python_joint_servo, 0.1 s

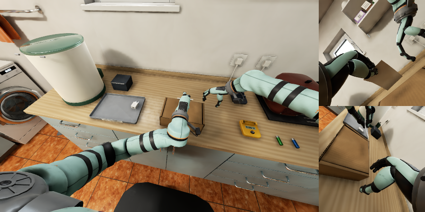R joints 77 53 -75 77 121 -54 -16, 584 -145 129, 1 2 -100, 48 88 2, 55, tips 13 5 105, 18 74 105, 4 73 106. L joints 37 13 -52 107 -26 -84 93, 523 -10 183, 84 -1 -55, -55 1 -84, 0, tips 13 -36 104, 17 -45 105, 4 -44 105. Torso joints 300. Base. Head 13 43. Camera 110 17 569, 66 16 -74, 22 -97 -2
right.servo_j([1.347, 0.917, -1.302, 1.336, 2.116, -0.943, -0.276])
right.gripper.move(0.055)
right.move_thumb(0.013, 0.005, 0.105)
right.move_index(0.018, 0.074, 0.105)
right.move_middle(0.004, 0.073, 0.106)
left.servo_j([0.642, 0.222, -0.912, 1.864, -0.458, -1.470, 1.620])
left.gripper.move(0.000)
left.move_thumb(0.013, -0.036, 0.104)
left.move_index(0.017, -0.045, 0.105)
left.move_middle(0.004, -0.044, 0.105)
torso.move(0.300)
base.move(0.000, 0.000, 0.000)
head.move(0.225, 0.758)

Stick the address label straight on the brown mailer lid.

right.servo_j([1.355, 0.902, -1.311, 1.341, 2.098, -0.933, -0.252])
right.move_index(0.018, 0.075, 0.105)
left.servo_j([0.637, 0.232, -0.931, 1.844, -0.482, -1.449, 1.632])
left.move_thumb(0.015, -0.050, 0.098)
left.move_index(0.017, -0.035, 0.100)
left.move_middle(0.004, -0.039, 0.102)
